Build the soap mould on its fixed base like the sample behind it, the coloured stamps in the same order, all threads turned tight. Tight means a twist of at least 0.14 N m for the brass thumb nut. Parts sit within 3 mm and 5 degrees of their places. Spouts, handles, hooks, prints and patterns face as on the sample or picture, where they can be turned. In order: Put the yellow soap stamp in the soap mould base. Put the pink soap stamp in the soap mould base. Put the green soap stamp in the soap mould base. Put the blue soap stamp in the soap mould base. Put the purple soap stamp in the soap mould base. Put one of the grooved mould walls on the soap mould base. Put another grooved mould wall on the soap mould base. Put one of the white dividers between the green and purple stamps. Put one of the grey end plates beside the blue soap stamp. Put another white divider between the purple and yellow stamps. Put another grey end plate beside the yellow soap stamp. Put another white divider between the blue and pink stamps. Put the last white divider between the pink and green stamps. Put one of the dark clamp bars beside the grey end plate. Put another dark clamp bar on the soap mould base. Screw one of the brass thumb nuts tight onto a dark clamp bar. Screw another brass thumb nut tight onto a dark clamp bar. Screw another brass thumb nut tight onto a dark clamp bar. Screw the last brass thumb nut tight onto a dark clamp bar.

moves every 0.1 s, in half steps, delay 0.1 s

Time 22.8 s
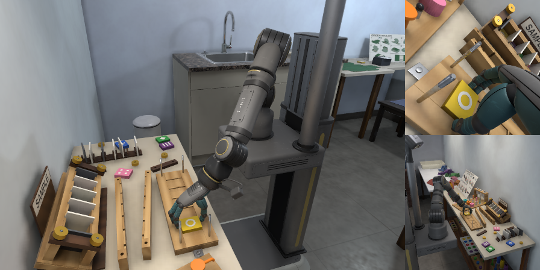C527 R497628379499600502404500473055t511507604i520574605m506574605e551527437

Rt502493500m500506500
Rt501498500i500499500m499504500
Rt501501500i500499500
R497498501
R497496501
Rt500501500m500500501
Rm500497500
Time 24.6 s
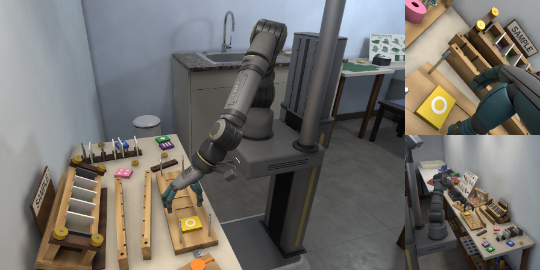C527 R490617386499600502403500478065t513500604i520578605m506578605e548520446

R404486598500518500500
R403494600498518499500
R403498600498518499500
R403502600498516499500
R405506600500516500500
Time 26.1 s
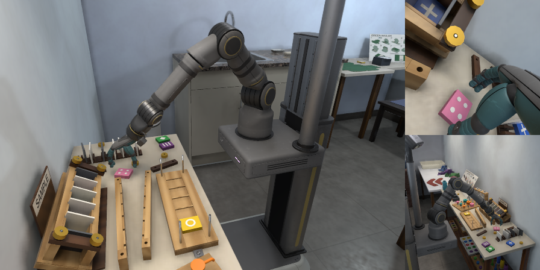C527 R437625440501600500400501510065t513500604i520578605m506578605e520527454

hold
hold
hold
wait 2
R501500498
hold
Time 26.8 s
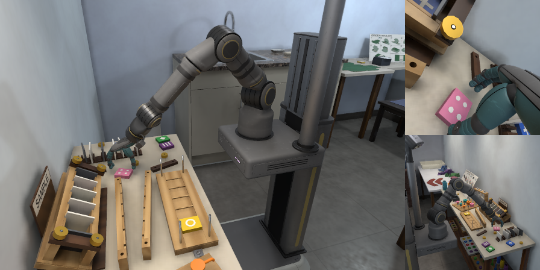C527 R436627441500600500401500511065t513500604i520578605m506578605e520527454

hold
hold
hold
R501514503t500506500i500494500m500495500
R501526503
R501534503i500494500m500495500
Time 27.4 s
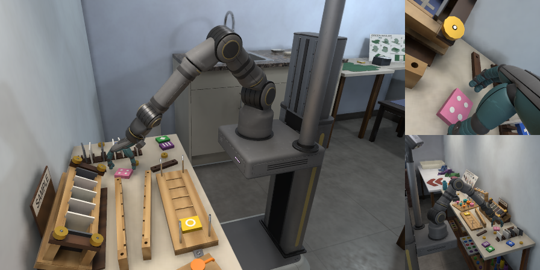C527 R436628441500600500401500511061t513503604i520576605m506576605e519528452

R499530502t500505500i500494500m500495500
R499520502t500505500i500494500m500495500
Rt500505500i500495500m500495500
Rt500499500i500499500m500495500
Rt500501500m500499500
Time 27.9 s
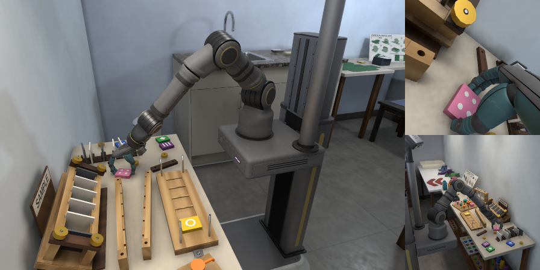C527 R436632441500600500401500511050t513507604i520569605m506569605e518531450

Rt500508500i500496500m500497500
Rt501516499i499493500m500495499
Rt501519498i499492499m499493498
Ri499492499
Rt501518498i500491499m499492499
Rm500492499
Rt502517498
R500500500
hold
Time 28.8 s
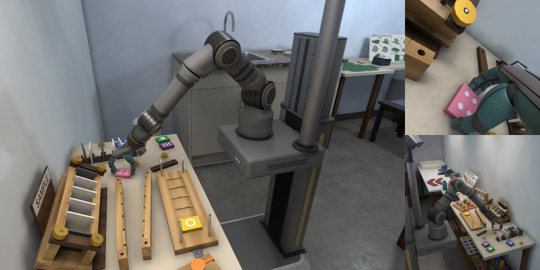C527 R437632441500600500401500511047t513509605i520568605m506569605e518531450

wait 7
R500482500
R503462499
R515432493500496500500
R531412485500492500500
R553404470500488500500
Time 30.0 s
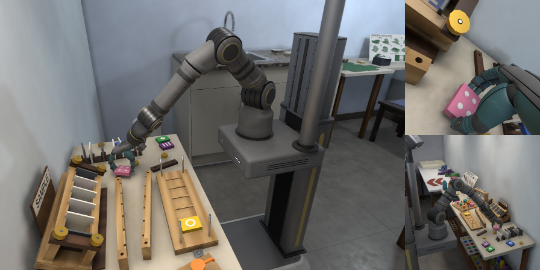C527 R438626440500600500400500510047t513509605i520568605m506569605e522525454

R572410459501484498500
R587424450501480498500
R598440445501478498500
R605456442501476498500
R610470439501474498500
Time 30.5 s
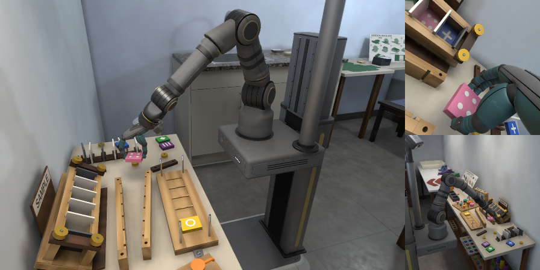C527 R454609431500600500400500497047t513509605i520568605m506569605e538514463

R613484438501474498500
R611498437499474497500
R609520439499476497500
R601540442498476499500
R580568454500482500500
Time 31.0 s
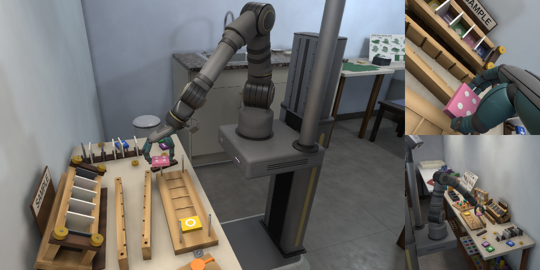C527 R477608418501600500402501479047t513509605i520568605m506569605e546511467

R555586471500488500500e496520439
R529584485501494498500e492526433
R512568496
R504540499499498497500
hold
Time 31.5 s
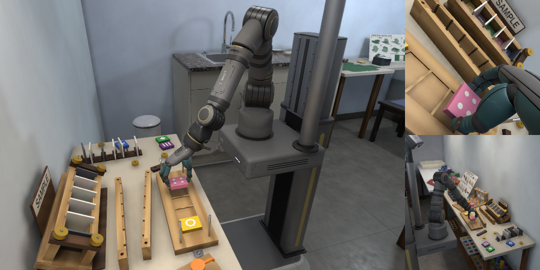C527 R487623413500600501404501472047t513509605i520568605m506568605e546515456

hold
R497500501
hold
hold
R497508503
R497516503502500501500
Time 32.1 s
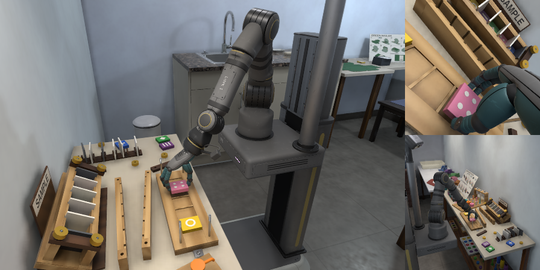C527 R487624413501600500404501471047t513509605i520568605m506568605e546515455

R497520503
R497518501
R497512501
R497510501
hold
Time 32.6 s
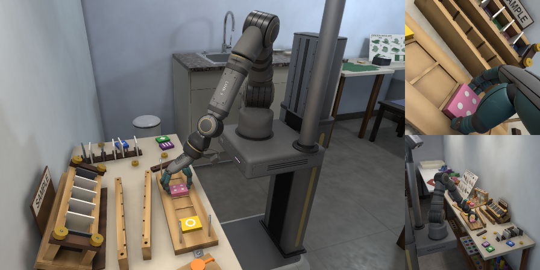C527 R486628413501600501404501471047t513509605i520568605m506568605e545517451

hold
hold
hold
Rt501509500i500496500m500496500
Rt500501500i500500501m500499500
Rt500499500i500501500m500501500
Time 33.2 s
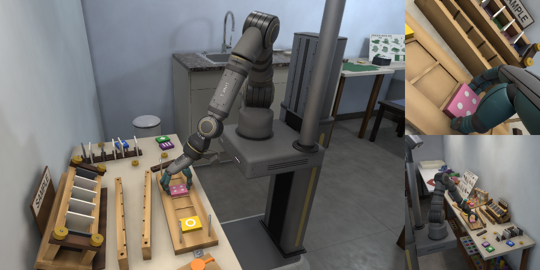C527 R486628413500600501404501471047t514508605i520568605m506568605e545517451

Rt500499500i500502500m500502500
Rt500499500i500503500m500503500
Rt500498500i500504500m500504500
Rt500495500i500508500m500508500
Ri500509500m500508500
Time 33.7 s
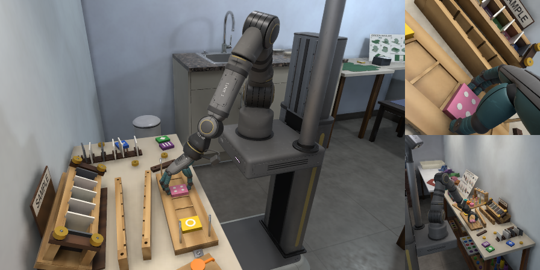C527 R486628413500600501404501471053t513505605i520570605m506571605e545517451

Rt499498500i500509499m500507500
Ri499506499m500505500
R497500501i499501500
R497498501i500497501
hold
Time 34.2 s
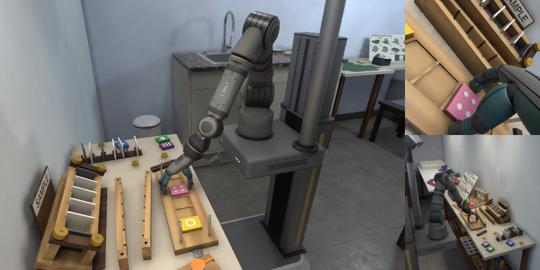C527 R486628413500600501404501471064t513502605i520580605m506578605e545517451

Rm499501501
Ri500499500m500498501
Rm500497501
Rm500496500
Rm500496500
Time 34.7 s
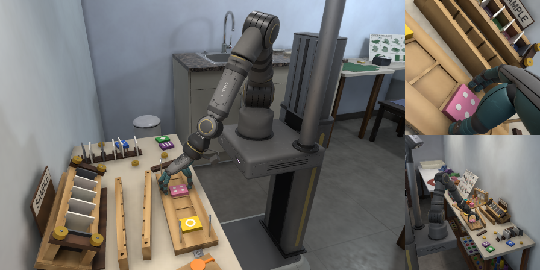C527 R486628413500600501404501471062t513502605i520576606m505578606e545517451

hold
hold
Re509502493
Rm500499499e523506483
Re537510473
Re545514469
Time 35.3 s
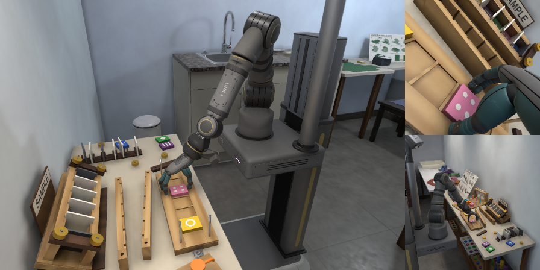C527 R486628413501600501404501471061t513502605i520576606m505575605e548518449

Rm500501500e545516469
Re536516475
hold
Re511504493
hold
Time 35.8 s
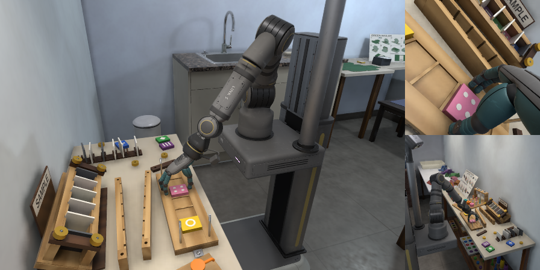C527 R486628413501600501404501471061t513502605i520576606m505576605e555521445

hold
hold
R500480500t500498500i500502500m500503501e471476541
R499460502e456460571
R495432507500500494500m500502500
